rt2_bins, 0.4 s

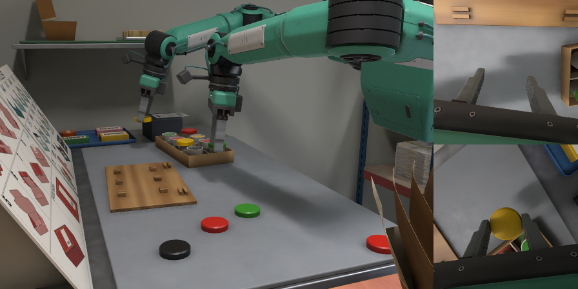R 757 -280 117, 27 -8 -96, -24 -97 1, 47. L 598 41 103, 11 -2 -99, -6 -100 1, 63. Base. Camera 770 993 332, -17 -96 -23, -98 18 0

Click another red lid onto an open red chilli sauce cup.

0 57 138 127 128 128 128 167 142 204 128 126 116 117 110 128 128 128
